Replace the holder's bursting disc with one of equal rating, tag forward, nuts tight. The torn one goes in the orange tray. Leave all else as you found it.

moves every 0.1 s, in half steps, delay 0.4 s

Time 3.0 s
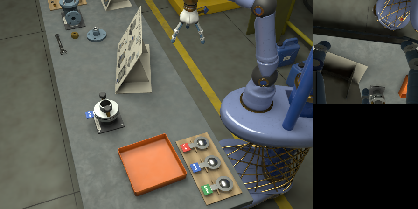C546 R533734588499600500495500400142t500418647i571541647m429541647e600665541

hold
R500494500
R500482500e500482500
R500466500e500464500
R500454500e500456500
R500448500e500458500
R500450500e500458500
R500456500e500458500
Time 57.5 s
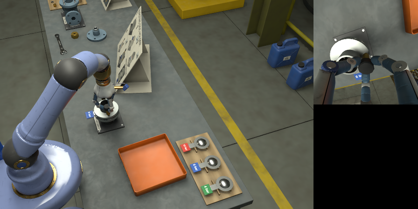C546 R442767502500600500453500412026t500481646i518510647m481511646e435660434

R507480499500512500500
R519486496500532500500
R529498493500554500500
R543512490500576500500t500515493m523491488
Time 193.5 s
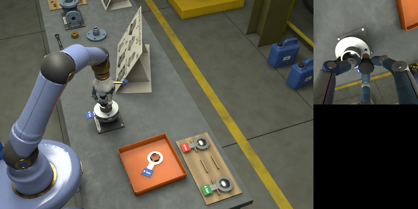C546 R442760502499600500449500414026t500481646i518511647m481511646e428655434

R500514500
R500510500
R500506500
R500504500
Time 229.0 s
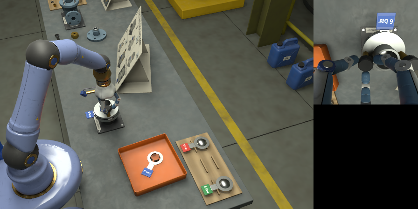C546 R442769502500600500519500598033t500476646i521512646m479512646e413654447

Rt500513495i485491493m513492492
R500500500500508500500t500515494i482490492m516491491
R500500500501548499500t500516494i481489491m518490490e483498508
R500498500501592499500t500515493
R500498500500614500500t500516493i480489490m518489490
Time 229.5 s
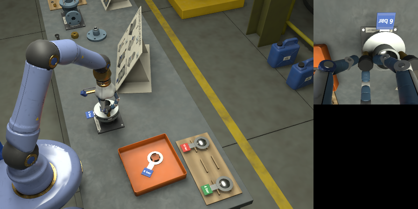C546 R442769502500600500519500598028t500477646i520511646m483510646e413654447

R500500500500620500500t500518491i478488487m521488487
R499500501500618497500t500520490i475486485m523486485
R500500503500618497500t500521489i474486484m524486484
R500500503499618499500
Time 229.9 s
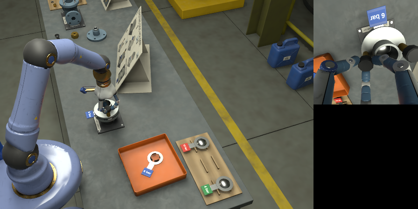C546 R442769502500600500550500586026t500478646i519511646m484510646e410653449

R500498503500618500500
R501498504501616499500
R503500503500612497500
R503500503499604499500
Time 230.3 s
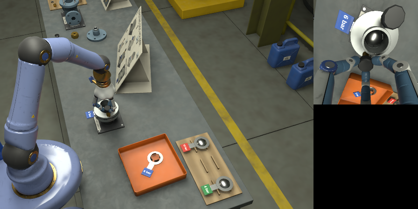C546 R442769502500600500599500516025t500479646i518511646m484510646e406654451

R504498504499592499500i473489484m521481484
R504498502499580499500t500520490i472492485m519478485
R503498500501570499500i472496485m517474484
R500498500501562499500i473500487m516472485e478506512
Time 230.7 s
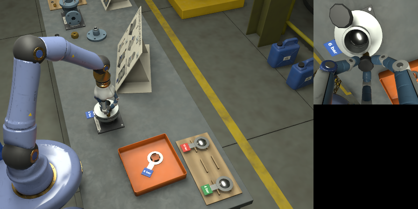C546 R442769501499600500578501437025t500479646i520509646m485512646e401654454

R499498499499552499500i473503487m514469484
R500498500499532499500t500520490i473504488m513467484
Ri472506488m513466484
Ri473507488m512465483
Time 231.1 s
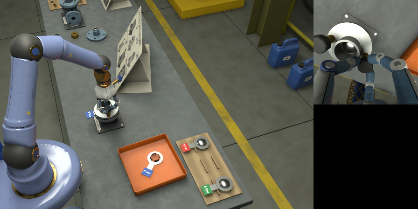C546 R442770502499600500528500404024t500480645i518502644m489519645e397656457

R497498500500502500500i473508488m512464483
Rt500516493i479505492m511472488
Rt500505498i494500498m505492497
Rt500499500i501500500m499500500
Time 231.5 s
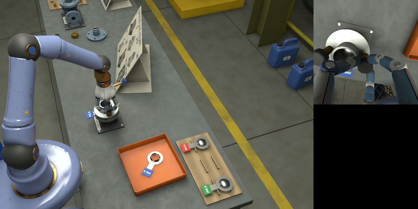C546 R442770502500600500505500400024t500480645i518502644m488519645e395657459

Rt500499500i501501500m499500500
Rt500498500i500502500m498500500
Rt500498500i500502500m497500500
Rt500494500i504506500m492500500
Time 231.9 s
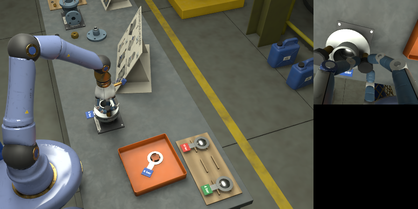C546 R442769502500600500505500400026t500479646i519502645m489520645e395656459

Rt500494500i507509500m488498500
Ri505511501m491496501
Ri502507501m494496501
Rt500499501
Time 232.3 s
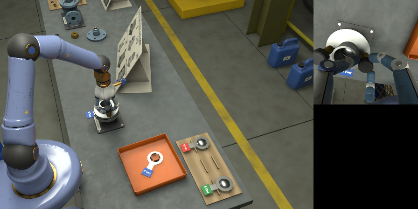C546 R442769502500600500504500400031t500476646i522503645m486521645e395656459

hold
Rm499499500
hold
hold
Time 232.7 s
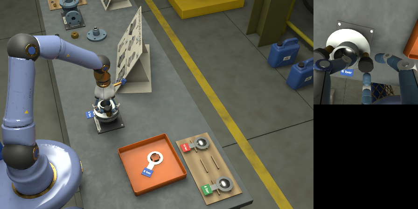C546 R442769502500600500504500400043t500471646i526514646m475517646e395656459

R501494499500486500500t500499500i501501501m499500500
R501488499500468500500
R500480500500442500500i500501500
R499472501500418500500
R498468504501402501500
R498470510501392501500
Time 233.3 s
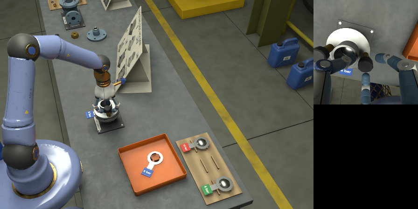C546 R442769502500600500511500401045t500470647i527515647m474515646e395656458

R493480522500388500500
R487490533500388500500
R484496542499388501500
R484500545499388501500
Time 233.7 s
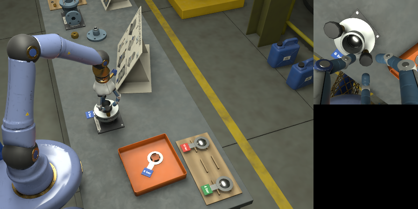C546 R442763502500600500567500426046t500469647i527515646m473515647e397653453

R482502549501388501500
R482504549501388501500
R484502545501394501500
R484502539501406501500
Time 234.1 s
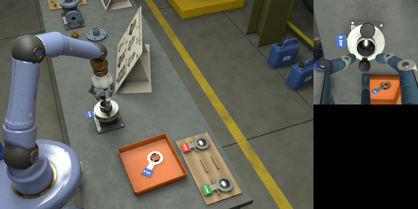C546 R439761510500600499600500500046t500469647i527516646m473515647e401653453

R489500529500432500500
R492500518500456500500
R495500510501478501500
hold
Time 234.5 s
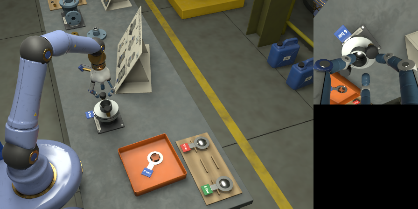C546 R435761520500600500569500572046t500469647i527516646m473515647e405657456

hold
R500506500
R500512500
R499518499
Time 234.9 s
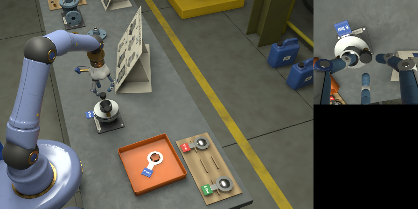C546 R434761523499600500546500589046t500469647i527516646m473515646e407658458

R496524498
R497526500
R499524501
R500516500
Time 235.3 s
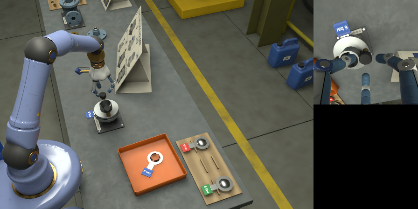C546 R434763524499600500546500589046t500469647i527516646m473515646e407659458

R499508499
hold
R500500500
hold
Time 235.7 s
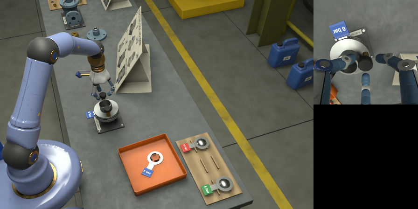C546 R433768524499600500546500589046t500469647i527516646m473515646e408661460

hold
Rt500504500i498499500m502499500
Rt500506500i496498500m504498500
Rt500506500i496498500m504498500
Rt500506500i496498500m504498500
Rt500506500i496497500m504497500
Rt500506500i496497500m504497500
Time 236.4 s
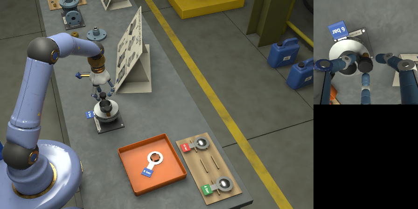C546 R433769524499600500546500589045t500470647i526515646m474515646e408661460

Rt500500499i496497500m504497500
Ri496498500m500500499
Rt500502499i499500500m501499499
Rt500512496i491495495m511494495
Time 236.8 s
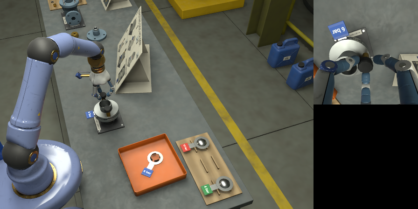C546 R433769523499600500546500589032t500478647i521513646m478513647e408661460

Rt500518493i483491491m519489491
Rt500518492i482490490m520488490
R500500500500508497500t500518492i481489489m521488489
R500500500500544497500t500520490i479488487m523487487
R500500500500584500500t500522489i476487485m525485485
R501500501500606500500t500520490i477489486m522485486e470502514
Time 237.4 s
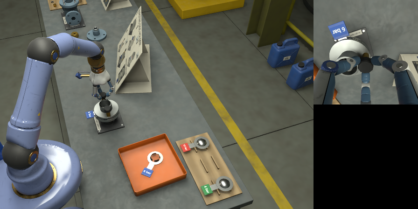C546 R433769523499600500546500589027t500480647i518510646m480511646e408661460

R500500500501608499500t500516493i481492490m516486491
R500500500501608499500
R500500500500610500500t500517492i479492489m517485489
R500500500499610499500t500516493i480493490m516485490
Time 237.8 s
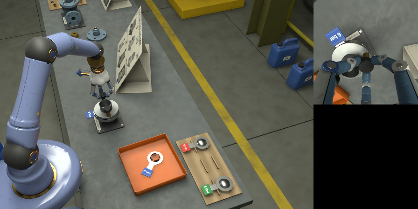C546 R433769523500600500572500570026t500480646i519509646m482513646e406661461

R500500500500608497500t500517492i478493489m516483489
R501500499501608499500t500519491i474494487m517478487
R501500499500606500500t500520490i471495485m518474485
R499498499500594500500t500522489i470495484m518473484
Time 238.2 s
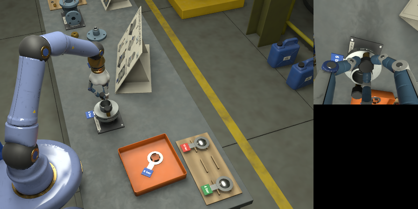C546 R433769523499600500600501497026t500480647i519508646m483514646e400662464

R499498499499584499500i469496484m517472484
R499500499499574499500i469497484m516471484
R499498499499564499500i468499484m515470484
R497498497500556500500i469501485m514468484
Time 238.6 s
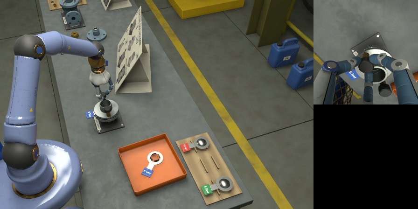C546 R433770524499600500569501427025t500481646i520505645m485516646e395663467

R496498498501550499500t501522488i470505485m513466483
R496498498500532500500t501521489i470507486m512464483
R494498497t501522488i470509487
Rt501522488i471511488
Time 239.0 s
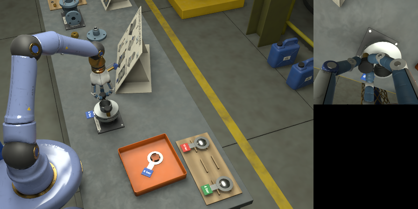C546 R434770524500600500521500402025t500481646i519501645m487519645e391664469

Rt501522488
Rt501517492i477507491m510471489
Rt500506498i494500498m505490497
Rt500499500i501500500m499500500
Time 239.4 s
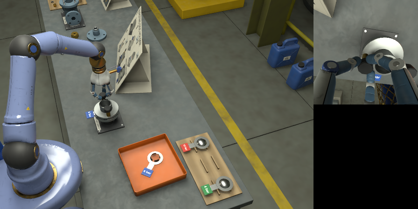C546 R434770524500600500498500400024t500481646i517500644m488520645e390665469

Rt500499500i500501500m498500500
Rt500499499i500503499m497500500
Rt500499499i499503499m497501500
Rt500494500i502506500m494501501
Rt500491500i505511501m491498501
Rt500494500i506512502m491496501
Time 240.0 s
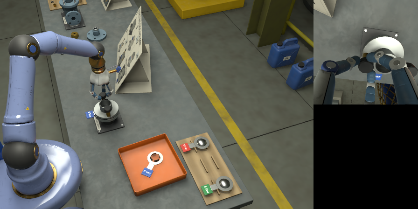C546 R434770524500600500497500400029t500478647i522499645m487521645e389665469

Ri503512502m493495501
Ri500506501
Rm498498500
Ri499500500
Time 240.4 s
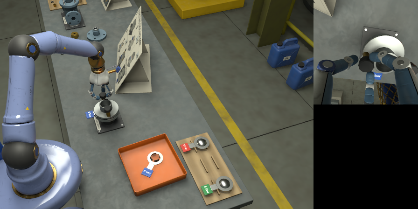C546 R433770523500600500497500400038t500473647i525505645m482521646e389665469

hold
hold
R500492500500488500500t500494500i505503500m494503500
R500482500500472500500t500488500i509506500m490505500
R500466497500452500500t500484500i513508500m486508500
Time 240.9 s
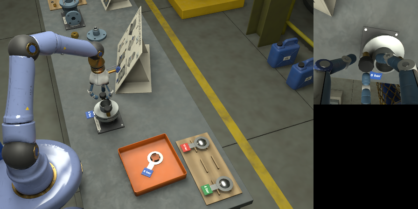C546 R433770523500600500498500400044t500470646i527515646m475515647e389665469

R499454496500430500500t500483500i515509500m485509500e504476475
R493444487500412500500t500483500i516509500m484509500
R488436475500402500500t500483500i516509500m484509500
R484432463500398500500t500484500i515508500m485508500
